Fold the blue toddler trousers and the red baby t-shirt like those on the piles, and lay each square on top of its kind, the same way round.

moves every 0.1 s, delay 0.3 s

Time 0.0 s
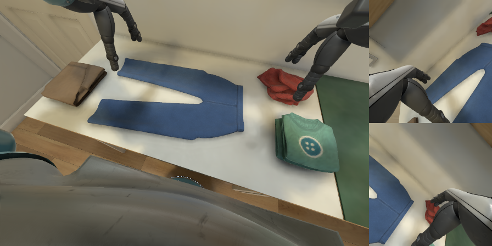C563 R560549306500600500526500597096t515488623i521606624m504606625e620515254 L463548326500600500474500403096t515512623i521394624m504394625e391533305 E516564

hold
E510495
E535482
E569465
E599449
E617440
E618439
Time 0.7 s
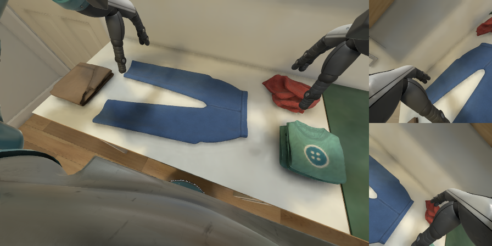C561 R566549300500600500533500594096t515488623i521606624m504606625e621516243 L470549328500600500466500406096t515512623i521394624m504394625e397533312 E520561

E601448
E568465
hold
hold
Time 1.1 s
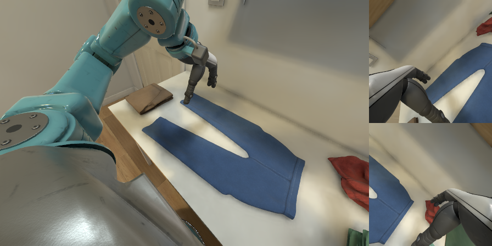C546 R588553259500600500573500568096t515488623i521606624m504606625e611520182 L517553328500600500426500432096t515512623i521394624m504394625e444537348 E548547

hold
hold
hold
hold
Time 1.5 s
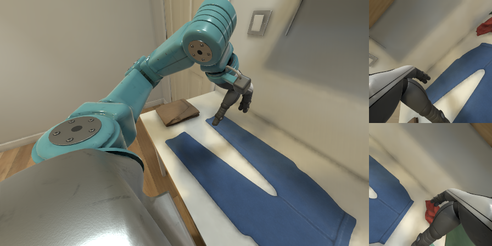C541 R591555242500600500584500554096t515488623i521606624m504606625e601521163 L533555322500600500416500446096t515512623i521394624m504394625e465539355 E558542

hold
E490498
E467493
E435486
E402479
E376474
E360471
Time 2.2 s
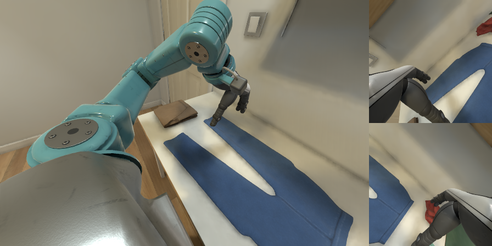C541 R591555245500600500582500557096t515488623i521606624m504606625e603522167 L529555324500600500418500443096t515512623i521394624m504394625e460539353 E555541

E355470
E363471
E383475
E412481
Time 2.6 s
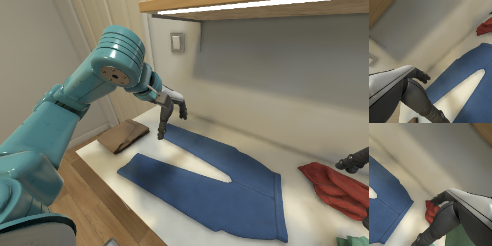C535 R574557285500600500546500589096t515488623i521606624m504606625e621524221 L483557326500600500454500411096t515512623i521394624m504394625e408541320 E528536

E447489
hold
hold
hold
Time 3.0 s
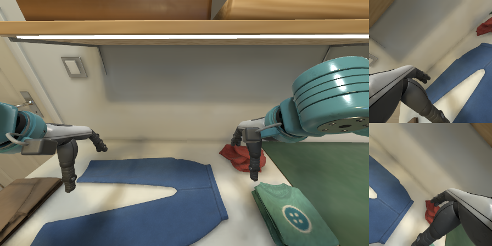C528 R535559314500600500494500600096t515488623i521606624m504606625e609526283 L436559303500600500506500400096t515512623i521394624m504394625e375544259 E497529

hold
hold
hold
hold
R500501500 L500501500
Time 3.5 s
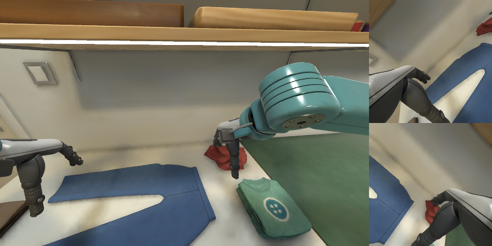C527 R527560317500600500485500599096t515488623i521606624m504606625e603526293 L430560297500600500515500401096t515512623i521394624m504394625e373544248 E492528

Re501498499 Le500498497
Re501496498 Le499496495
R500500500e501494497 L500500500e499494493
Re501494497 Le499493492
Re502492496 Le499491490
Re502491495 Le499490489
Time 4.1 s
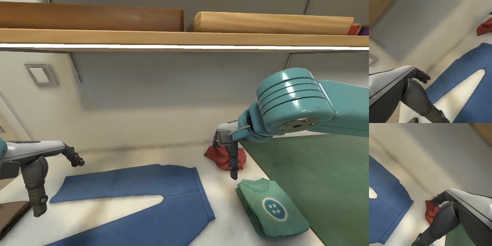C527 R527561317500600500485500599096t515488623i521606624m504606625e603527293 L430561297500600500515500401096t515512623i521394624m504394625e372545247 E492528

R500501500e502490495 L500501500e500489488
Re501489494 Le500488488
Re501489494 Le500487488
Re501489494 Le500487488
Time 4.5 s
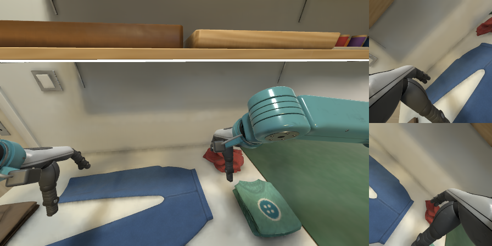C527 R527569321500600500485500599096t515488623i521606624m504606625e603531295 L429569301500600500515500401096t515512623i521394624m504394625e372548247 E492528

Re501488494 Le500486489
Re501488495 Le500486490
Re500490495 Le501488491
Re500489495 L500500500e501487491
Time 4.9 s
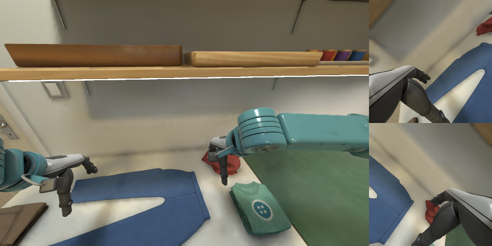C527 R526579325500600500485500599096t515488623i521606624m504606625e603536297 L429579305500600500515500401096t515512623i521394624m504394625e371553247 E492528

Re500488495 Le501486491
R500500499e500489496 Le501487492
Re500491496 L500499500e501489494
R500499500e500492497 Le501491495
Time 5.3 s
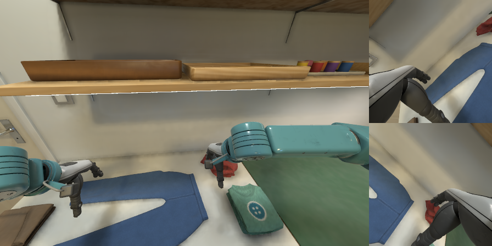C527 R526588329500600500485500599096t515488623i521606624m504606625e603540298 L428587309500600500515500401096t515512623i521394624m504394625e371556247 E492528

Re500493498 Le501493496
hold
Re500497499 L500499500e500497498
hold
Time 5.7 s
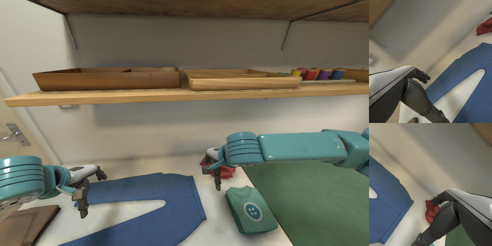C527 R525594332500600500485500599096t515488623i521606624m504606625e602543299 L428594312500600500515500401096t515512623i521394624m504394625e371558246 E492528

L500499500
hold
hold
hold
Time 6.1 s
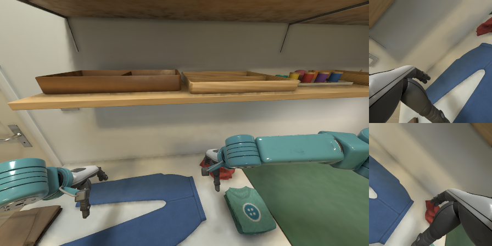C527 R525596332500600500485500599096t515488623i521606624m504606625e602543300 L428596312500600500515500401096t515512623i521394624m504394625e371558246 E492528

E502502
E511518
E528547
E547580
E560601
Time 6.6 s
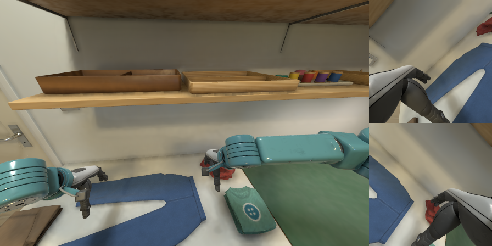C527 R525596332500600500485500599096t515488623i521606624m504606625e602543299 L428596312500600500515500401096t515512623i521394624m504394625e371558246 E492528

E562605
E552588
E533556
hold
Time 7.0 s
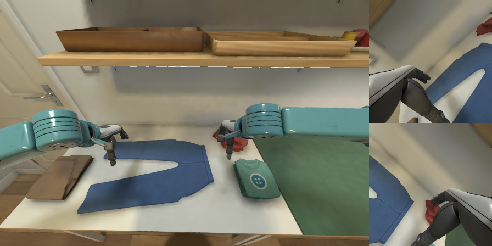C543 R542591329500600500502500600096t515488623i521606624m504606625e612537284 L442590325500600500498500400096t515512623i521394624m504394625e376553270 E501544

hold
hold
hold
hold
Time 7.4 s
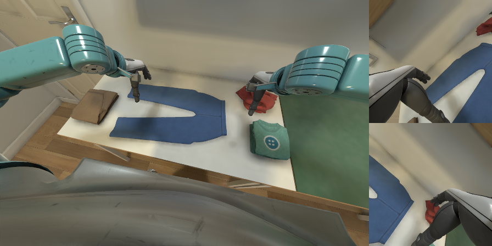C561 R558585325500600500519500598096t515488623i521606624m504606625e620532268 L460585338500600500481500402096t515512623i521394624m504394625e384548295 E512561

hold
B500501500
B502509500
B505523500
B508537500
B510548500
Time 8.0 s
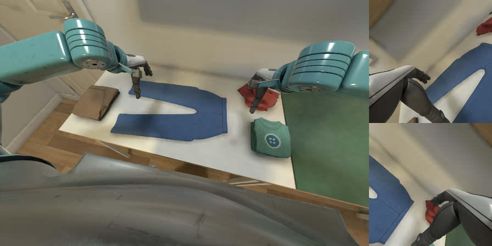C561 R559585324500600500520500598096t515488623i521606624m504606625e620532267 L461585339500600500480500402096t515512623i521394624m504394625e385548296 E512562

B511553500
B511552500
B510545500
B507532500
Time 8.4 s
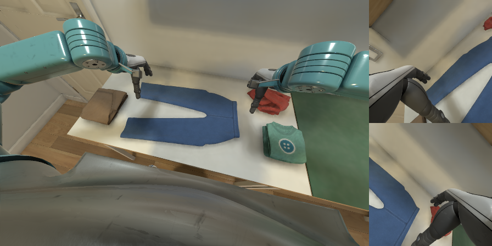C561 R559585324500600500520500598096t515488623i521606624m504606625e623532266 L461585339500600500480500402096t515512623i521394624m504394625e388548295 E512562

B504516500
hold
hold
hold
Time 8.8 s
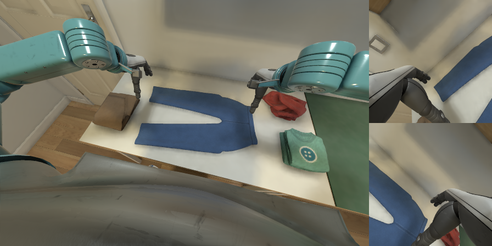C561 R559585324500600500520500598096t515488623i521606624m504606625e622532266 L461585339501600500480500402096t515512623i521394624m504394625e387547296 E512562

hold
hold
hold
R501501499 L500501499m500501500
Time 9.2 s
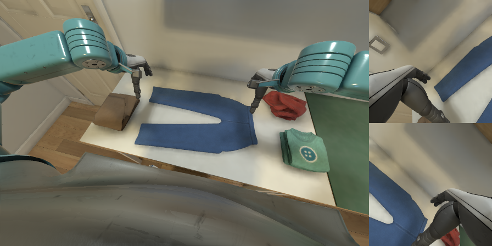C561 R559585324500600500520500598096t515488623i521606624m504606625e620532267 L461585339500600500480500402096t515512623i521394624m504394625e385548296 E512562

R502505496500499500500t500506501i500494501m500494500 L497505496500498502500t500494501i500506501m500506500
R503511492t500511501i500489501m500488500 L495510493501497505500t500489501i500511501m500512500
R505515489500498500500t500511501i500488501m500488500 L494513490502496506500t500489501i500512501m500512500
R506517489500498500500t500512500i500488500m500488500 L493515489501495507500t500487500i500512500m500512500
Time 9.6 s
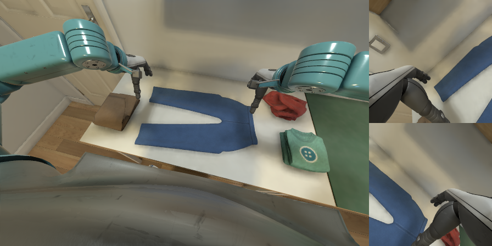C561 R559586324500600500520500598096t515488623i521605624m504606625e620532267 L460585339500600500480500402096t515512623i521395624m504394625e385548296 E512562

R507518487500498500500t500512500i500489500m500488500 L492518488501494508500t500488500i500511500m500512500
R508521485500498500500t500504500i500499500m500499500 L491520486501494509500t500496500i500501500m500501500
R508524483500497500500t500515500i500492500m500495500 L490521484501493510500t500485500i500509500m500506500
R509525483500497500500t500504500i500496500m500496500 L490523483501492511500t500497500i500504500m500504500
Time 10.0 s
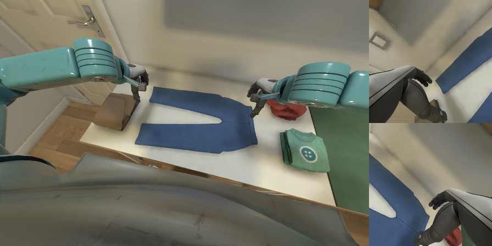C561 R561592320500600500517500599072t515503624i521589626m504591625e623535264 L457591335491600501487500401071t515497624i521411626m504410625e386550297 E512562

R509525482500497500500t500509500i500494500 L489524484500492511500t500489499i500507499m500505499
R509525482500497500500t500497500i500501500 L489524484500492511500t500503500i500499500m500501500
R509524483500497500500e507506482 L490522485500493511500i500498500e513511507
R508522484500497500500 L491521485499494510500e514493515
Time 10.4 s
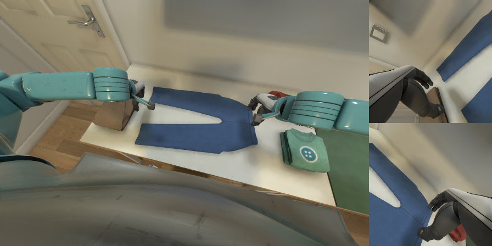C561 R565602313500600500513500599054t515514625i521582626m504584625e626540257 L452601328476597501498500400054t515486625i521418626m504416625e389556299 E512562

R507519486500497500500 L492519488499494509500e515479522
R506518487 L491516490499494508500e518476522
R506516490500498500500 L492514490499495507500e518481518
R505513491 L493513491499496506500e516487514
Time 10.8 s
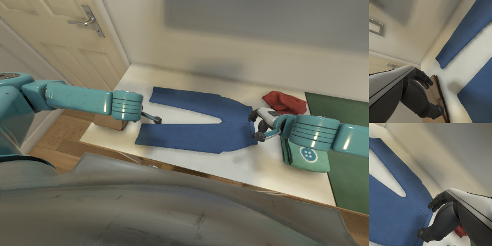C561 R569612306500600500509500600057t515511625i521583626m504583625e629544249 L448610321462592497507500400056t515488625i521417625m504417625e395559302 E512562

R503508494 L496508495e510494508
hold
hold
hold
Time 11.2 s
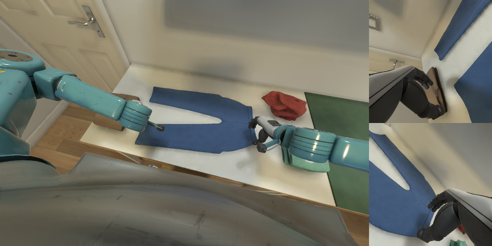C561 R571618302500600500506500600057t515511625i521583626m504583625e631546244 L444616317454588494514501401057t515489625i521417625m504417625e402551310 E512562

R500502500500499500500t500502500i500498500m500497500 L501504499500501498500t500498500i500503500m500503500
R500506500t500504500i500496500m500495500 L502509498500502495500t500495500i500505500m500505500
R499508499499498500500t500504500i500496500m500495500 L502511498501503494500i500505500m500505500
R499509499t500504500i500495500m500495500 L502512497501504493500t500496500i500505500m500505500
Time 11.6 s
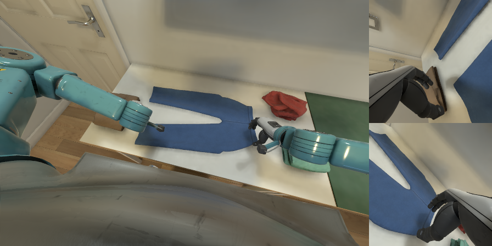C561 R571618301500600500506500600057t515511625i521583626m504583625e631546243 L444616317454588494514500401056t515489625i521417625m504417625e403550311 E512562

R499510499500498500500t500504500i500495500m500496500 L503513496501505492500t500496500i500504500m500504500
R499511499501498500500t500500499i500499500m500499500 L503514495500505490500t500493499i500505499
R499512498500497500500t500507499i500495499m500497499 L503515494500505490500t500499500i500501500
R498513498500497500500t500502500i500498500m500499500 L503516494500506489500t500495499i500504499m500503499
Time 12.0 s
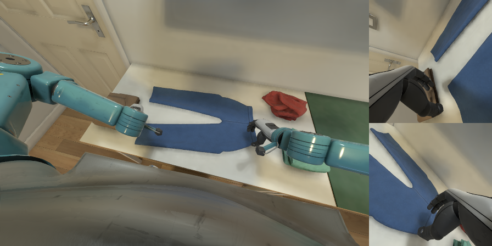C561 R571622301500600500504500600047t515516625i521578626m504577625e631547243 L446621316462592497509500400045t515484625i521423626m504423625e400552308 E512562

R499513499500497500500t500504500i500496500m500498500 L503515492500506489500t500501500i500499500m500501500
R499513498500498500500t500499500i500501500m500500501 L502514491500506489500e484499486
R499512499500498500500t500499500 L501512488500506489500
R499512499500498500500m500501500 L501511486500506490500
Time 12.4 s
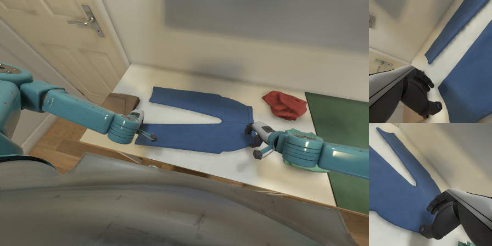C561 R570627300500600500500500600039t515520624i521574625m504574625e630549244 L448627314476597499501500400037t515479624i521427625m504426625e393553303 E512562

R498510499500498500500 L500510483499505492500e483507478
R499509499500498500500 L499508483499504493500
R499508499500498500500 L498506483499503493500
R500507499 L499505485499503494500e487502481
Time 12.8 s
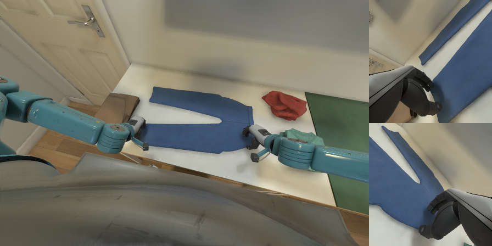C561 R570632300500600500496500600040t515519624i521575625m504575626e629552244 L449632309490600501492500400040t515480624i521425625m504426625e387553297 E512562

R500504499500499500500 L500504491500502496500
hold
hold
hold
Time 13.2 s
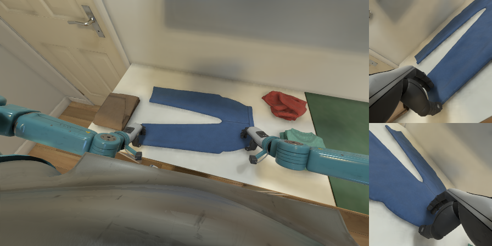C561 R569635299500600500494500600041t515519624i521575625m504575625e629553245 L449635302499600500488500401040t515480624i521425625m504426625e381555288 E512562

R500502500501500501500 L499501500
R500503499502500501500 L499503499502500500500
R500505498502500500500 L500505498503500500500
R500505498503500500500 L501506498503500500500
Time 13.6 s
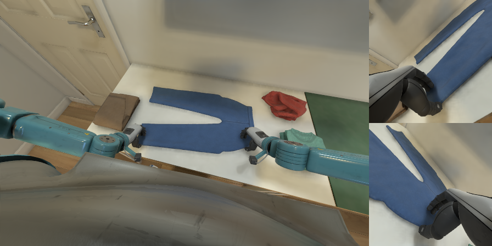C561 R569636299500600500494500600041t515519624i521575625m504575625e629554244 L449636302500600500487500401040t515480624i521425625m504426625e380556287 E512562

R500505498503500500500 L500506498502500499500
R501504499 L500504499502500499500
R501503500501500500500 L500502499
R500501500
